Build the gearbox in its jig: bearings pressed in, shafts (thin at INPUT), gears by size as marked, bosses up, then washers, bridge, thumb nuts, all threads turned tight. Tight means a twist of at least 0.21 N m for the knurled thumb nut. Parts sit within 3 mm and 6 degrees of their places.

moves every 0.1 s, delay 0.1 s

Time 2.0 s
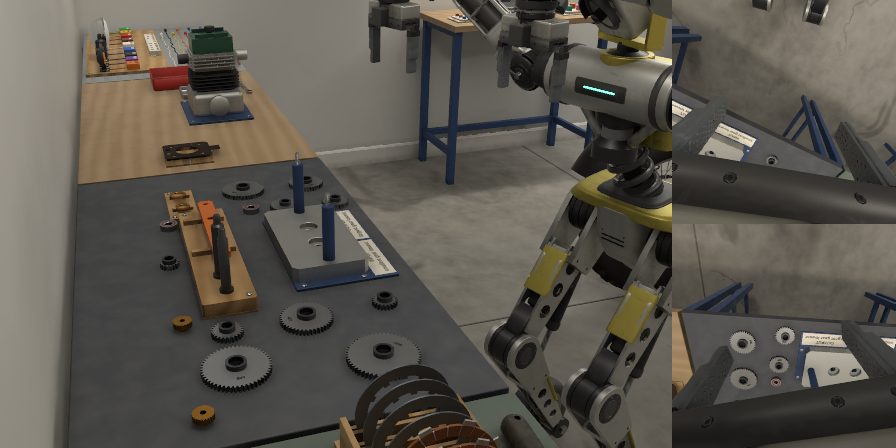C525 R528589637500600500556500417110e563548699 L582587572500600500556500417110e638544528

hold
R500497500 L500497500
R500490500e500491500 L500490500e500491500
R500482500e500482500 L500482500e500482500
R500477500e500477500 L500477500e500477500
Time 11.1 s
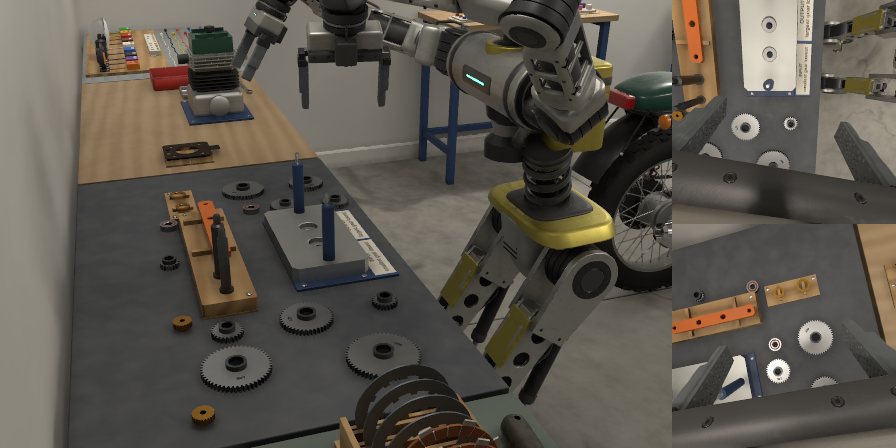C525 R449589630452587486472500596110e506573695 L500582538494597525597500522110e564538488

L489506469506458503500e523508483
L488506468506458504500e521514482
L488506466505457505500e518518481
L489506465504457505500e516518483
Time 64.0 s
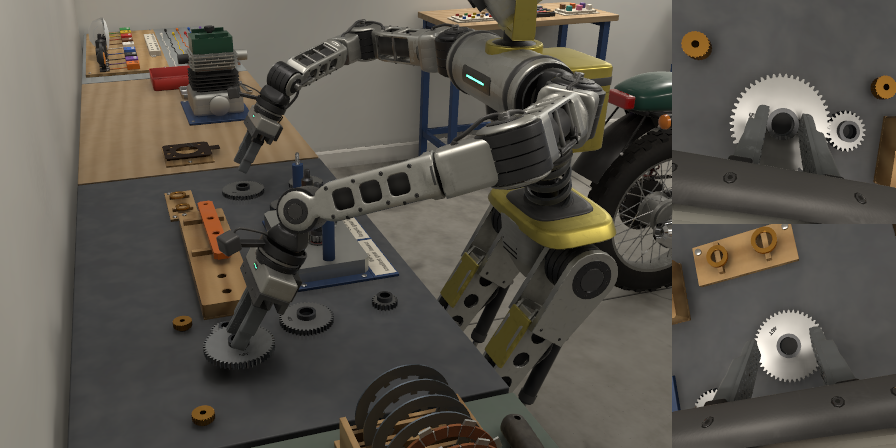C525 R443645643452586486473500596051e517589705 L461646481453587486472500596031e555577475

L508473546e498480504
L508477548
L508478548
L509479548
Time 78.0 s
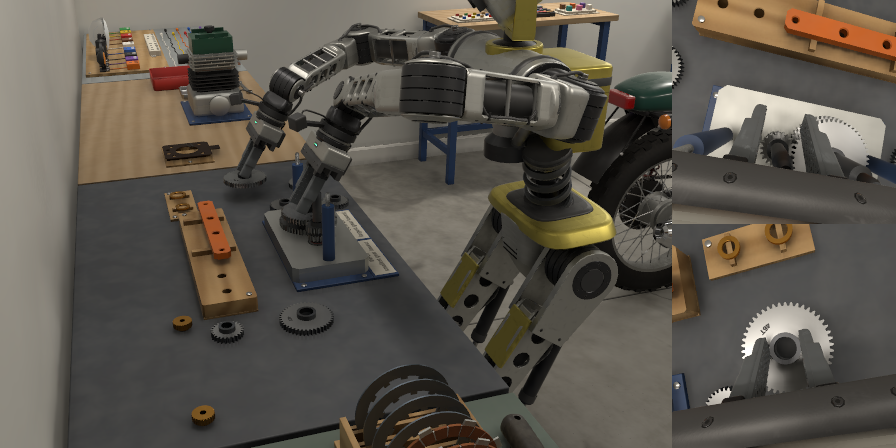C525 R447644634452587486473500596030e511590701 L476632555453587486472500596036e532566498

R515471459500499500500e479491477 L479503448
R515472458e478491474 L481507448
R514473458e478491471 L483513448
R512473458e478490468 L484516448500501500500
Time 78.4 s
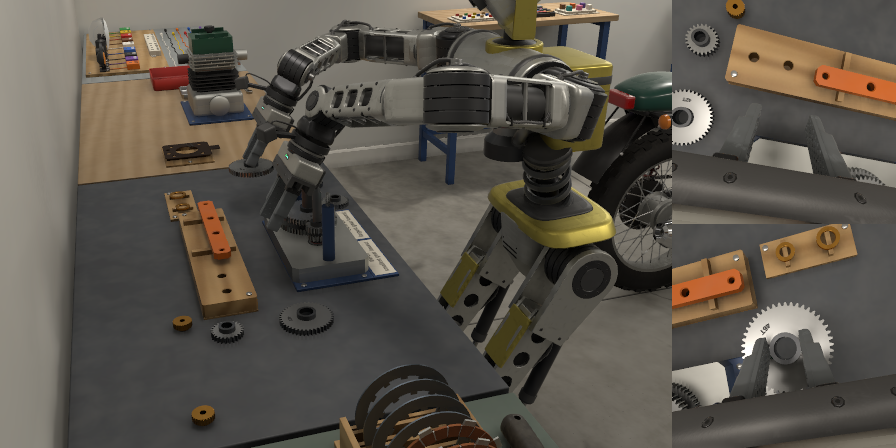C525 R453632616452587486472500596030e502586690 L466633534452587486472500596046e540568488

R511472457e479489464 L484516449
R511473457e481488462 L483517450
R513475457e484485462 L483517451
R517477458 L484517453
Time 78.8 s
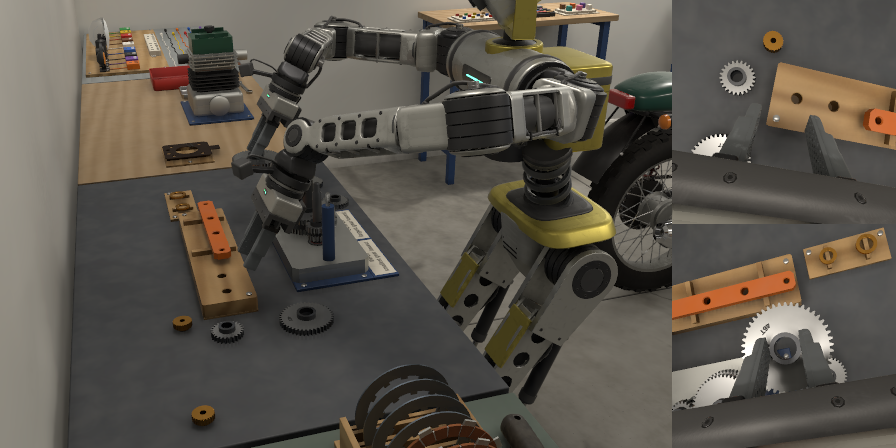C525 R457621598452587486472500596030e494581674 L458641512452587486473500596046e545574483

R525481461 L486512461
R533486465 L489509472
R540495475 L494505486
R542501483 L499501495
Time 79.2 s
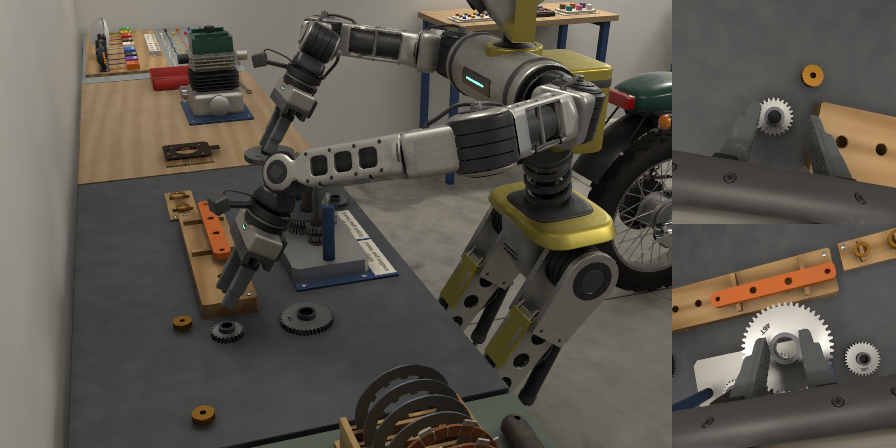C525 R469614582452587486472500596030e490577660 L453646497452587486472500596046e545578482

R536504491
R526504496
R513503499 L500500501
R505501500
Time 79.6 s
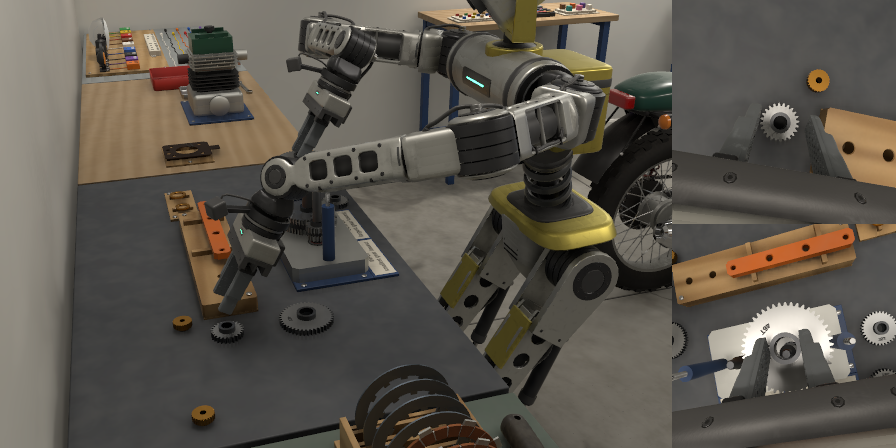C525 R482616578452587486472500596030e489577655 L453646497452587486473500596046e545578482

hold
L500500500
R500499500 L500502500
R500505500 L500511500
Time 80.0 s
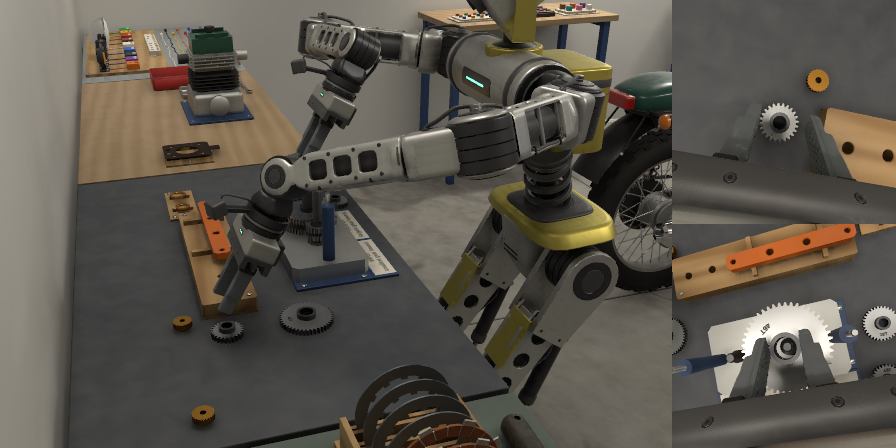C525 R482617578452587486472500596030e489577655 L453646497452586486473500596046e545579482

R500512500 L500520500
R501514500 L500524500
R501511500 L500521500
R501508500 L500514500
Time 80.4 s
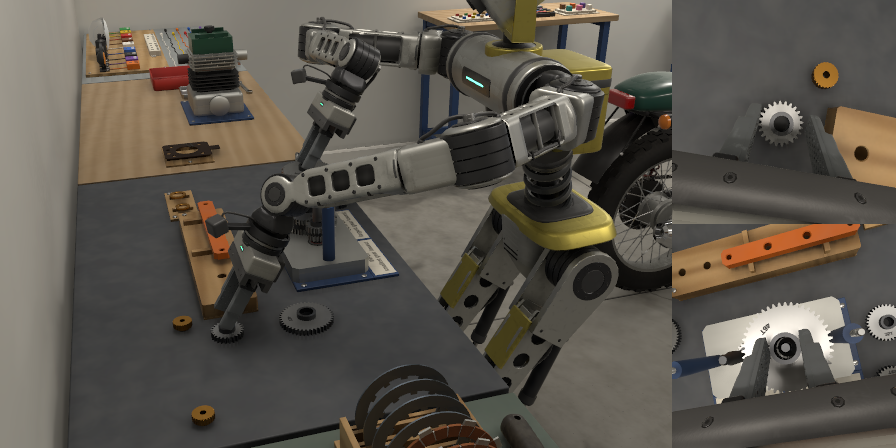C525 R482622578452587486472500596030e489580655 L453655497452587486473500596046e544583483

R501508500 L500507499
R500506500 L500503500
R500505500 L501501500500500500460
R500504500 L501499501500500500460
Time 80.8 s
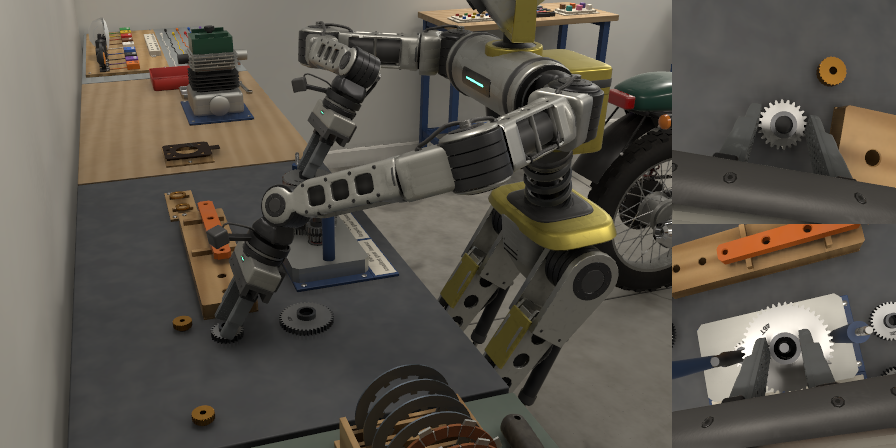C525 R482625578452587486472500596030e489582655 L453657497452587486472500596040e543584483

R501505500 L500499500500500500460
R501513500
R501522500
R501524500
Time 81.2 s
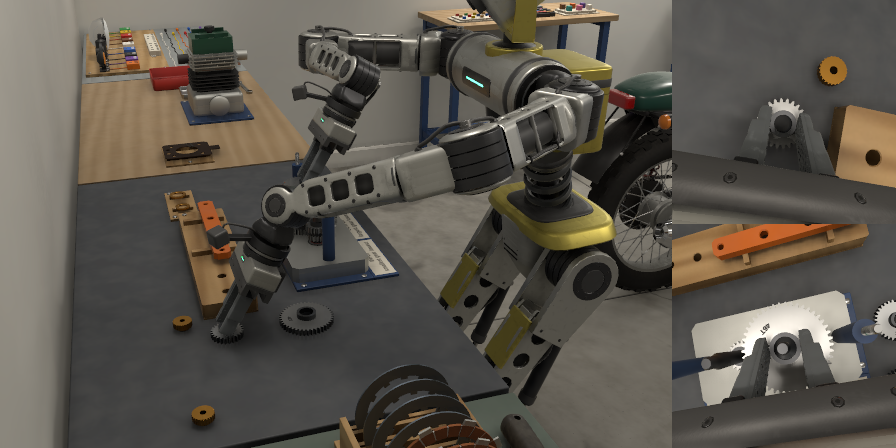C525 R482632578452587486472500596030e489585655 L453657497452587486472500596025e543584483

R501519500
R501510500
R500505500500499500511
R500501500
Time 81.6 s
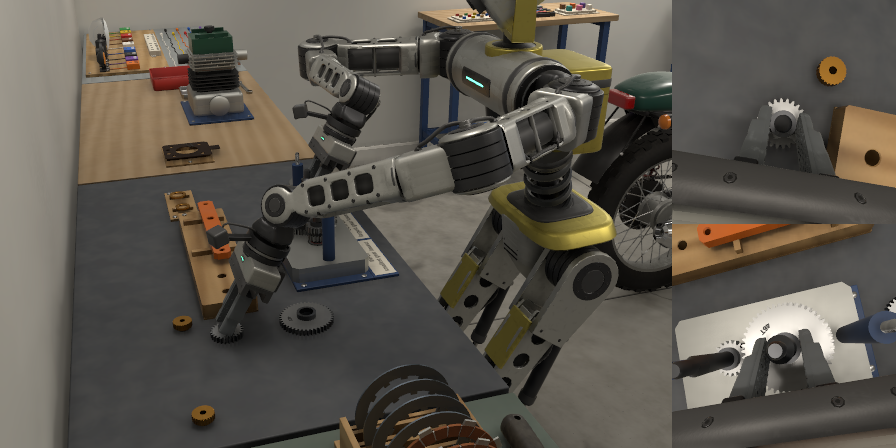C525 R482637578452586486472500596032e489588655 L453657497452587486472500596025e543584483

R500501501500500500500
hold
R500500500
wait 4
L500499501
hold
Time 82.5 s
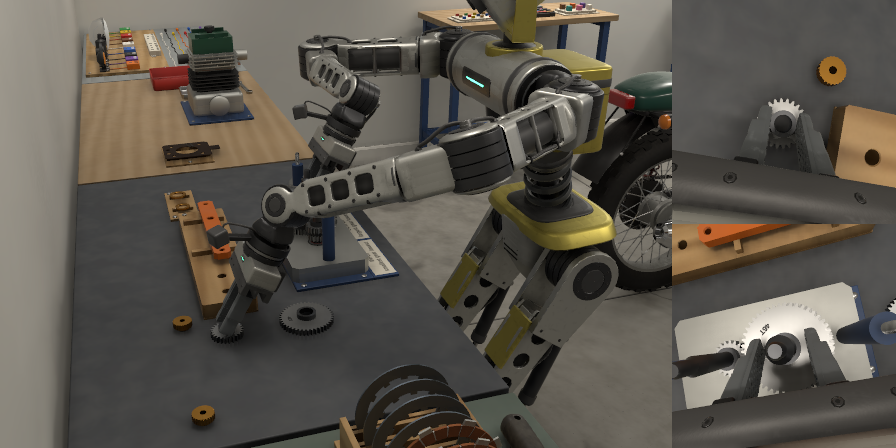C525 R482637578452587486472500596041e489589655 L453657497452587486472500596025e543584483

hold
L500499500
hold
R501498500 L500497500
R503487501500498500500 L502488502e502489499
R506474503500495500500 L504477506e503484498
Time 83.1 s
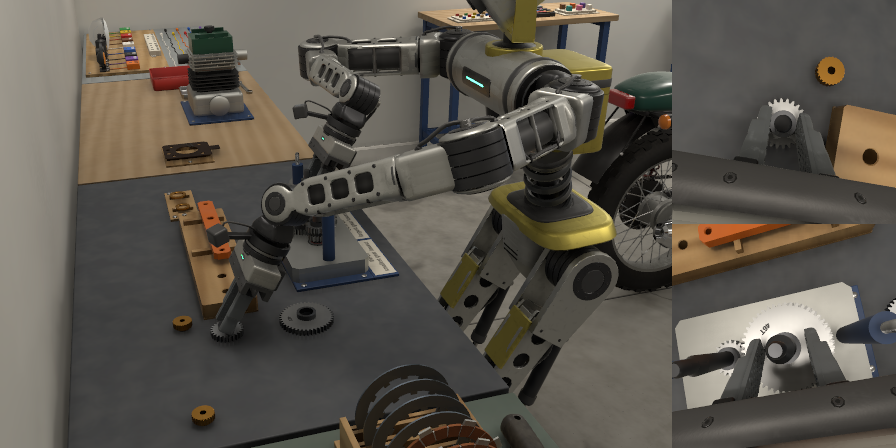C525 R483635578452587485471500596041e489587656 L453655497452587486473500596025e543582483

R511465508500485500500 L509468516
R516463514500475500500 L515466527
R515468524500470500500 L518466535
R511478533500469500505 L520469538
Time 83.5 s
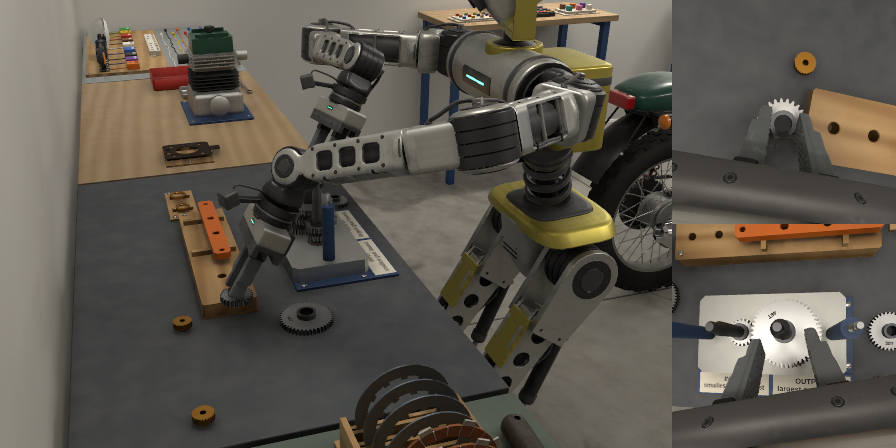C525 R488621584459586471443500582041e492580669 L459641507452586486473500596025e546574481

R505493539500468500500 L520472539
R501506541500468500500 L520473540
R501518540500467500500 L520474541
R503526538500467500500 L521475541e494481511
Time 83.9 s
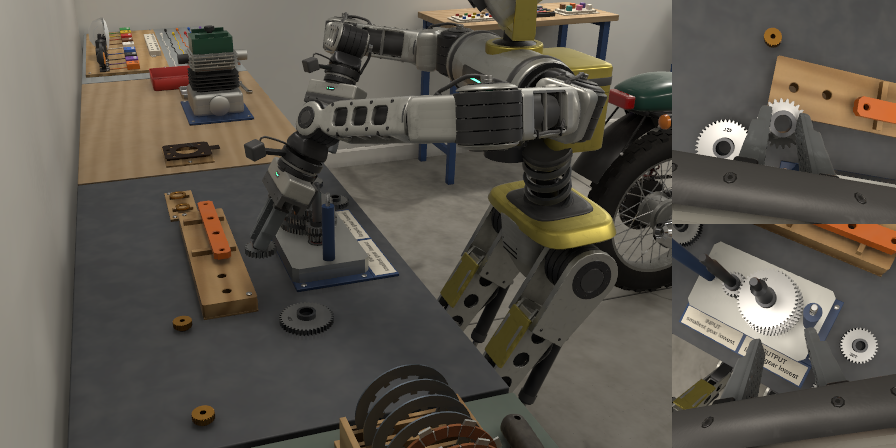C525 R490622601477586455412501547041e507585697 L467630524452586486472500596025e546568483

R506531535501467500500 L521475541e493479513
R509533533501468501500 L521475541
R511534531500468501500 L520476541
R512534530500470500500 L521480542
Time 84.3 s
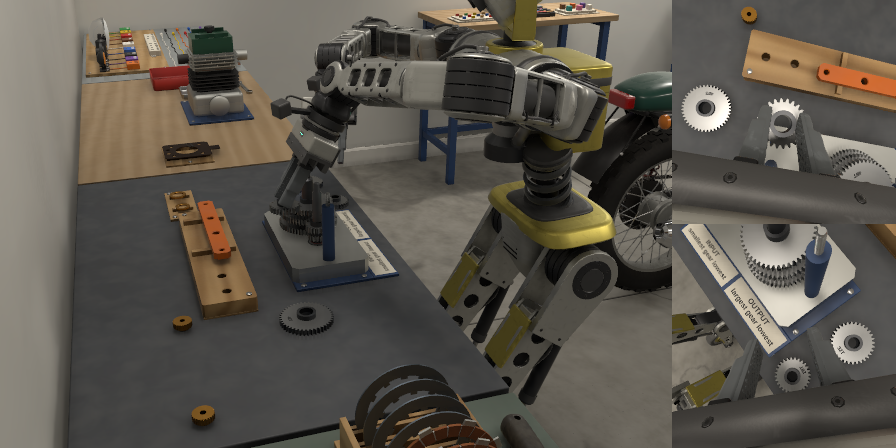C525 R494636615499586450400500502046e522589709 L477619541452586486472500596025e542560489

R510529526500478500500 L521487544
R507523519500488500500 L521494542
R504513510 L517500534500499500500
R501504504501498501500 L513504524
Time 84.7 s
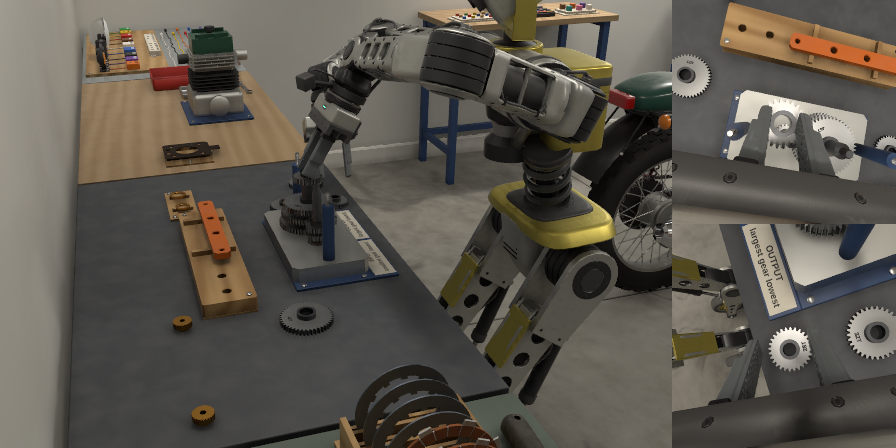C525 R497645623510586450402501482046e527589713 L485616558452586485472500596025e536555499

L506504513
R500499499500500500500 Le499497503
L500500500
R500500500
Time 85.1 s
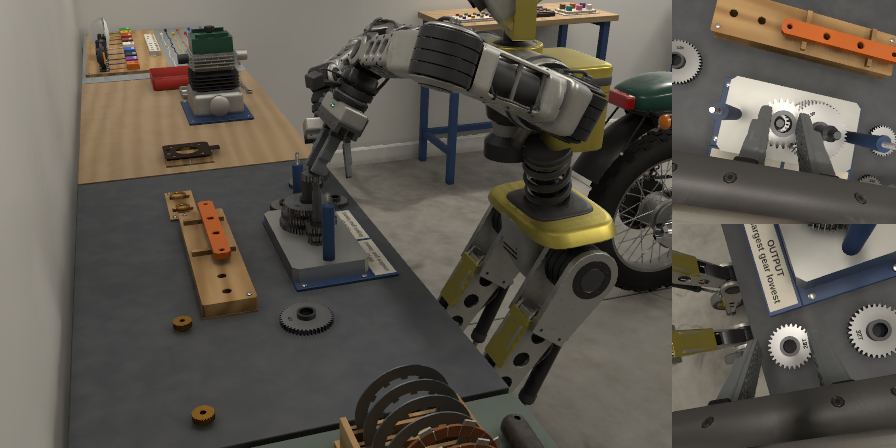C525 R497645623510586451402500481046e527589713 L487617561452586486472500596025e535554502

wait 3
L500500500
hold
hold
R500511500 L500506500
R499521499 L501513500
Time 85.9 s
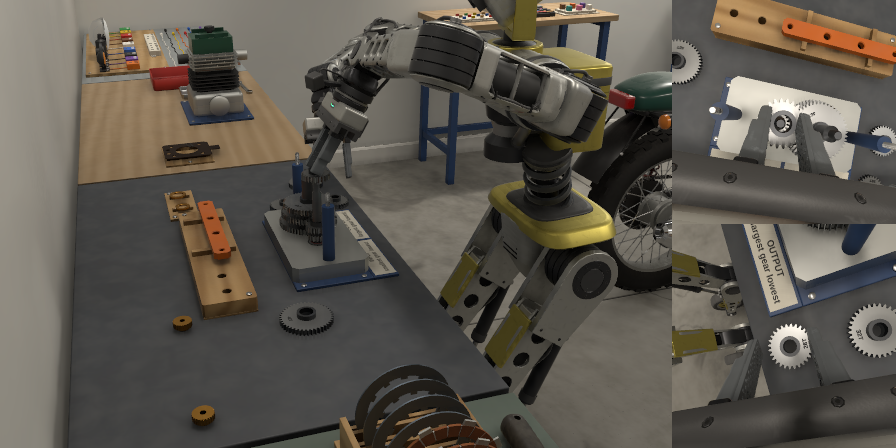C525 R497647623510586451402500481046e527590712 L487618561452586486471500596025e534555502

R499525499 L501515500
R500521500 L501512500
R500515501 L500510500
R500508500 L500509500
